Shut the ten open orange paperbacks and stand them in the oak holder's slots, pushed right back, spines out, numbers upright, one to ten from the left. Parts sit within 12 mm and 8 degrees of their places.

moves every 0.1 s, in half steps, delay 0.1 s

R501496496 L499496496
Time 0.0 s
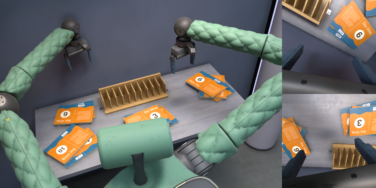C541 R535696520500600500417500444110e640651449 L403699544500600500417500444110e355664428

B497497497
B490489488
L507496497 B481479477
R511498496 B473470467
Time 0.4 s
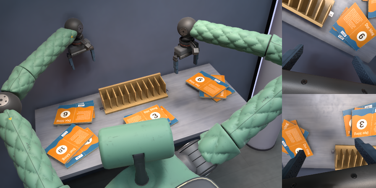C541 R542696518501600500416500446110e644651446 L410700546501600500416500446110e359664430

L513492496 B466464460
B461460454
B459458452
B463461455
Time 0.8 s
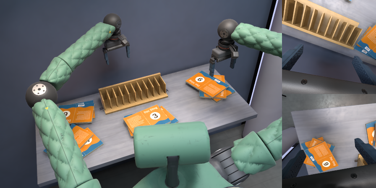C541 R586696506500600500410499457110e675652424 L459699550499600500410499457110e390663441

B467465459
B473471467
B481479476
B491490488
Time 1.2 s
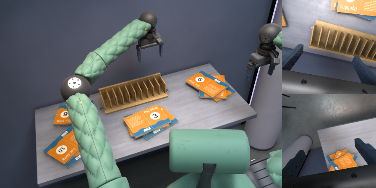C541 R621696492500600500406500467110e702650399 L499699549500600500406499467110e421664449

hold
hold
hold
hold
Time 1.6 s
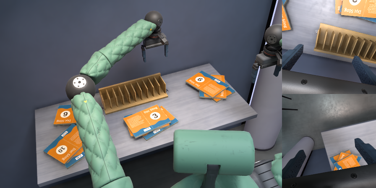C541 R624696490500600500405500468110e706650394 L502700549500600500405500468110e426664450

hold
hold
hold
hold
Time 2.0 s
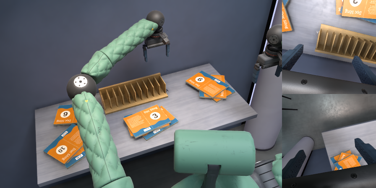C541 R625696490500600500405500468110e707651394 L504699549500600500405500468110e427664450

hold
E501500
E514502
E541507
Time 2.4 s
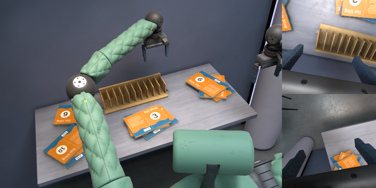C541 R624696490500600500405500468110e706651394 L503699549500600500405500468110e426664450

E570512
E586515
E580513
E554509
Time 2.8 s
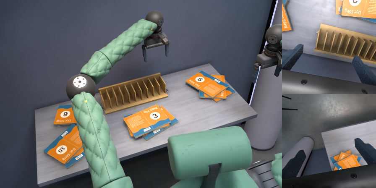C541 R624696490500600500405500468110e706651394 L503699549500600500405500468110e426664450

hold
hold
hold
hold
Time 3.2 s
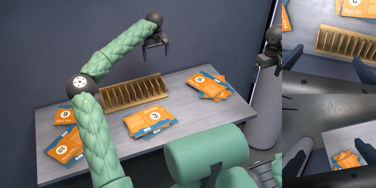C541 R624696490500600500405500468110e706651394 L504699549500600500405500468110e426664450

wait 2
R477488494506500513460 L505480498505500485460
R453476490516500529460 L514460496510500470460
R425464485522498548460e537578504 L519432494517498451460
R403452482523496563460e540592505 L523408493518496436460
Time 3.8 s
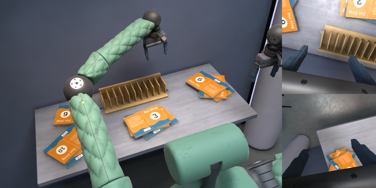C541 R621695490493600503405495468095e709656393 L505697549507600502406507468091e423665449

R395448481521496568460e539612522 L515394493518492430460
R396448482514494570460e533622539 L511394491516492429460
R400450483510492571460e526622547 L505392491516490429500
R391442480501488577500e515612560 L496380488514488422500
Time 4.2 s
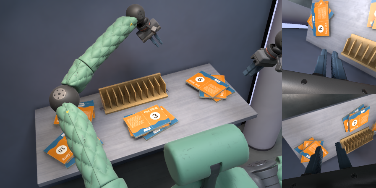C541 R599684486446582517419455461022e717677395 L509675548554582517424556468001e407673444

R376430473494484585500 L483362482511484413500
R373428469487480582500 L466368482504480408500
R377432471481476576500 L455380485497478408500e448600484
R394444477479478556500 L454408493494480420500e461588485
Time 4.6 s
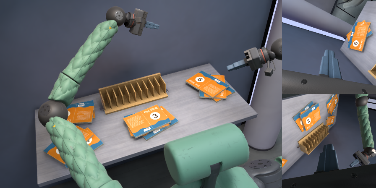C541 R574671481408539507462418457000e718699410 L506649545588537531473591467000e392689439

R414456479482482534500e438608650 L459436497490484435500
R427464479485484520500e429590639 L463458498489486446500
R429464480487484514500e425568627 L461462495488486447500
R427468479489486502500e415548625 L454472499486486449500
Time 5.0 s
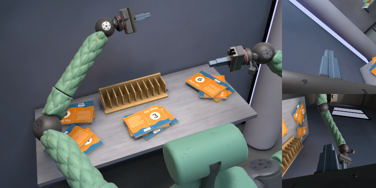C541 R555661477401510490493406467000e707720439 L497634545591494542524589461000e384703435

R424468482491490490500e397538634 L448480503484486448500
R423470484493494483500e397514623 L447490507482486447500
R424470487498498476500e397482611 L440492507479484444500
R429472486508504465500e387458607 L429490503478482442500
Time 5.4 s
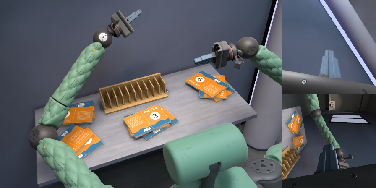C541 R539655474403514482491404474000e687726465 L487630546578467553559568456000e379712430

R430474489515510455500e367444611 L415488501476478439500
R440494496523514446500e379430590 L398484497475476437500e482486479
R458520505530516438500e406410559 L377470490471470429500e454434436
R487556514528512438500e457418521 L368470478467466430500e454404425
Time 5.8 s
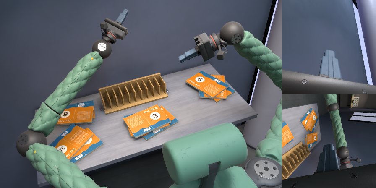C541 R524652473411545490460415466000e662713487 L469628547549449571587526459000e370709420

R509588516517504443500e486452504 L367452455468462432500e463408428
R522616522507498443500e490490503 L383466446461464436500e473420436
R526628528501496441500 L397472436455466440500
R524628527500496443500 L425488422448470448500
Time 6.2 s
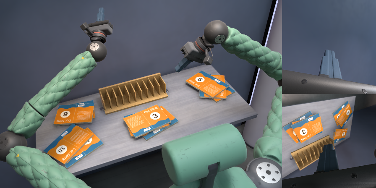C541 R524670477439579501428445458000e657700489 L442621540503456590594471483000e361689403

R523624525500496445500 L454502406443476457500
R525616521502496446500e484494509 L484516391437486468500
R523610519501496448500e494458498 L511532381431494474500
R522588516502498458500e501448492 L532546376427502484500
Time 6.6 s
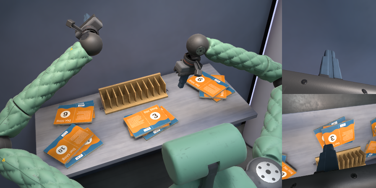C541 R529697483476597500413478456000e653701491 L430623521478499598580442517000e358673389

R515558511501498471500e495460496 L546558378427510492500
R509534510499500483500e492476499 L556572380425518498500
R503510503500500494500 L557580388430524501500
L549588405434526503500
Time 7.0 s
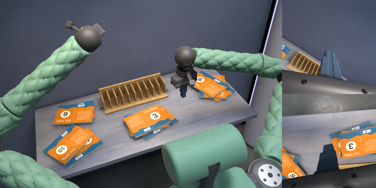C541 R532712486500600500411500454000e653691490 L439635495485550585578453541000e358664381

L538598426438524502500e500510513
L524610453445518500500e499520521
L510620478452510498500e497534528
L501626496458506498500e495546532
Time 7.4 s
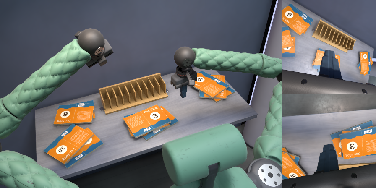C541 R532712486500600500411500454000e653691490 L447657479496582557586474544000e357665381

L497626501460506499500e495548532
L496622501461504497500e498548535
L496620501463504498500e498550535
L496616499465504498500e500552536
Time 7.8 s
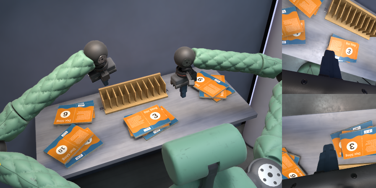C541 R532712486500600500411500454000e653691490 L446681479498594533588486546000e356674387

L496612499465504498500e504548537
L496590501470504500500
L498564499479502499500
L499530497489500501500
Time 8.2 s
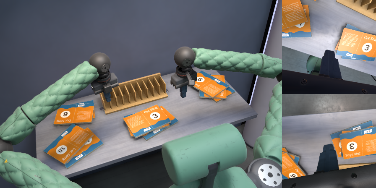C541 R532712486500600500411500454000e653691490 L445708479500600505589498546000e356683393

L501508496
L501498498500500500500
L501498498
hold
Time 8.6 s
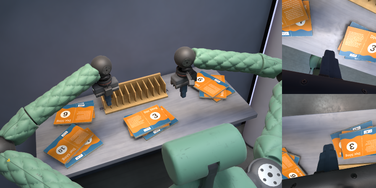C541 R532712486500600500411500454000e653691490 L445712479500600500589500546000e356685394

hold
L501496498
R501496496 L503494497
hold
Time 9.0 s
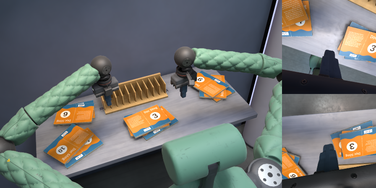C541 R532712486500600500411500454000e653691490 L445712479500600500589500546000e356685394

hold
hold
R478514490 L508506509
R454536480498500499500 L518518523
R421568467496500499500 L532536543502500501500e525512551
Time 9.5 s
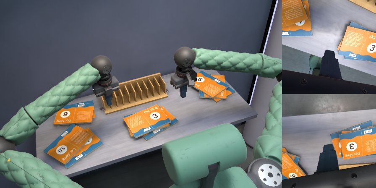C541 R531713485500600500411500454000e652691491 L446712480500600500589500546000e357685395

R392590457496500499500 L545550560504500501500e535512565
R376602449496500499500 L554558571
R382596449496500499500 L556562572504500501500
R410574459496500499500e400532532 L560560573
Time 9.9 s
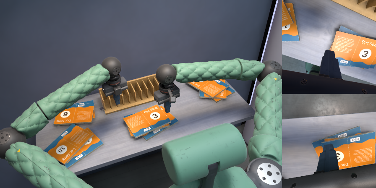C541 R510731477502600497411500454000e631696500 L454723492499600501589500546000e363688407

R440548471 L562560574506502502500
R474520485 L558556571e554524571
R492504493 L554552565504500501500
L542542550504500501500
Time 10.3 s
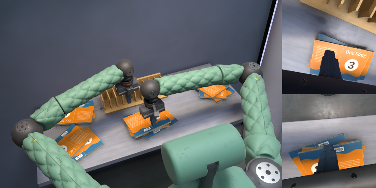C541 R496743471503600495411500454000e615700505 L465735506498600503589500545000e374692422

L525526532
L512508515
hold
R501498498
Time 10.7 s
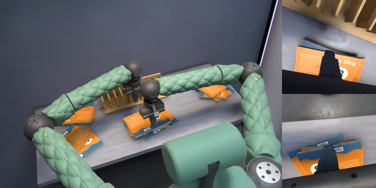C541 R495743471502600495411500454000e615700505 L473743516498600504589500545000e380695429

L499498497
hold
hold
R497514503 L502514494
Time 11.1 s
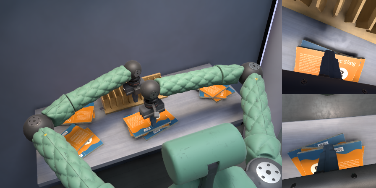C541 R496743471502600495411500454000e615700505 L473743516498600505589500545000e380695429

R496532507 L506532489
R496546507 L506548489500498500500
R496552507 L503552492e499530504
R499550502 L502552494
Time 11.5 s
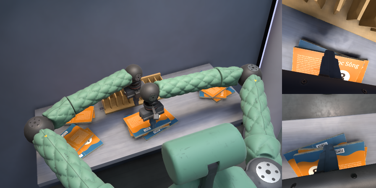C541 R495750473502600495411500454000e615704505 L474750515498600505589500546000e380699430

R500542500 L501542496
R500530500 L501528496
R498518499 L502516494
R497508503 L503508491
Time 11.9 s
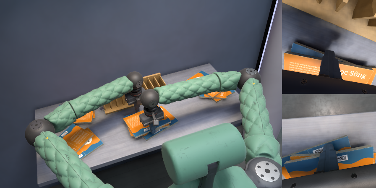C541 R495759473502600495411500454000e615710506 L474760514498600505589500546000e379703430

R496500507 L504500489
R496498507 L503496491
R496496505 L505496491
R499488504 L504488493
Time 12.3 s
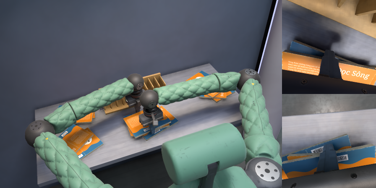C541 R494761475502600495411500454000e614711506 L474761513498600505589500546000e379704429

R499478504 L504478493
R499462504 L504462493
R497448503 L504450493e504478501
R497438503 L504438493
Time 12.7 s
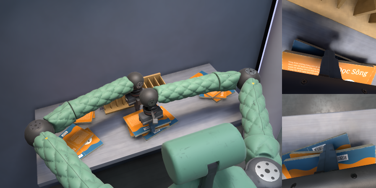C541 R494757475503600495411500454000e614709506 L474757513497600505589500546000e379702429

R497434503502502501500e496468499 L504434493
R499440502e494472498 L504442493
R497450501e496480499 L504452493
R497464501e498488499 L504464495
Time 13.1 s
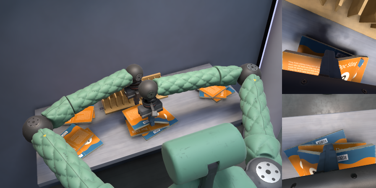C541 R494745475503600495411500455000e614702505 L474745512497600505589500546000e379696429

R499476502 L503476497
R499484502 L501484496
R501490498 L501490498
R503494492 L499494504
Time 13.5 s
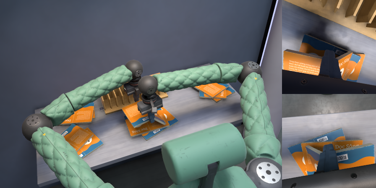C541 R494740475503600495411500455000e614699505 L474740513497600505589500546000e380693429

R506494487 L497496509500500500540
R506476487 L503496510500500500540
R503456491 L514496509500500500540
R503450492 L516496508500500500540
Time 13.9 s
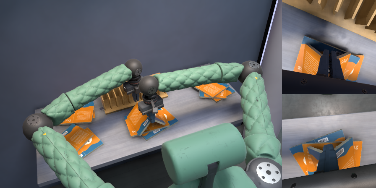C541 R495738473503600495411500455000e614698505 L474740514498600505589500546015e380693429

R502456494 L515496505502500501540
R501472496 L510496501502500501524
hold
hold
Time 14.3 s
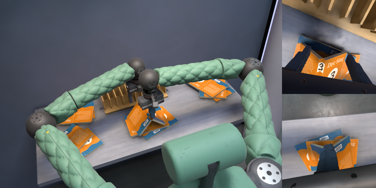C541 R495730472502600495411500455000e614694504 L477740516497600505589500546079e383693432

hold
R513496511500484500500 L491498495
R528492529502464501500 L486498487499500497500
R546488550501442503500 L499502472486500493500
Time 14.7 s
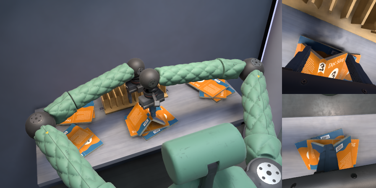C541 R497730474503600496415500448000e615694504 L476740515497600505589500546079e382693431

R560488565501426503500e563528488 L515506461475502487500e502524507
R568486574501418503500 L524510455470502483500e505528510
R565486569503418503500 L521508456469500485460
R552490553502434501500e557498481 L514504471480500491460
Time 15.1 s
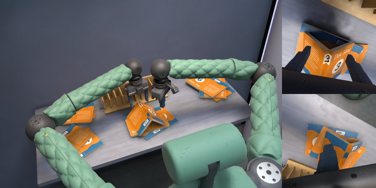C541 R510727488502600498454499411000e628699502 L479742507507599487589500545079e381697430

R536492538502454501500e540476482 L504498489493500496460
R516490516502476501500e515490493 L499496496501500498463
R503494503e502506501 L497498497500500500500
hold
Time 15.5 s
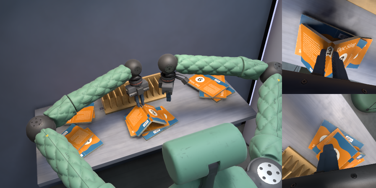C541 R516726495502600499482500402000e638697498 L480742505510598482589499545014e381699431

hold
hold
hold
hold
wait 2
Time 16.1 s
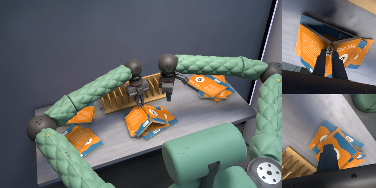C541 R516726496502600499481500402000e638697498 L480742505510598481589500545014e381699431

R498496495 L499498497
hold
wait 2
L499494496500500500540
L499492496500500500540
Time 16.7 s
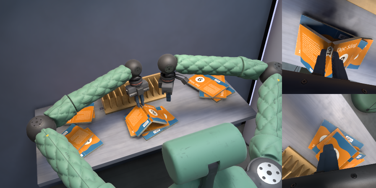C541 R516726495502600499481500402000e638697498 L480742505510598481589500545014e381699431

L499492497500500500540
L499496497500500500540
L499498497500500500540
L499498497500500500531
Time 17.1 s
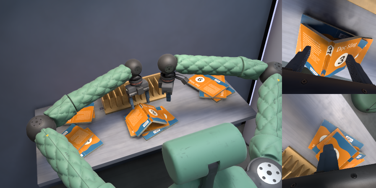C541 R516726495502600499481500402000e638697498 L480742505510598481589500545089e381699431

hold
L499498497
L499506497
L499516497
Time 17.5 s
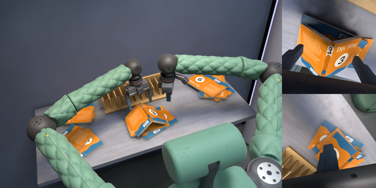C541 R516726495502600499481500402000e638697498 L480742505510598481589500545110e381699431

L501530498
L501536498
L499532497
L499522497
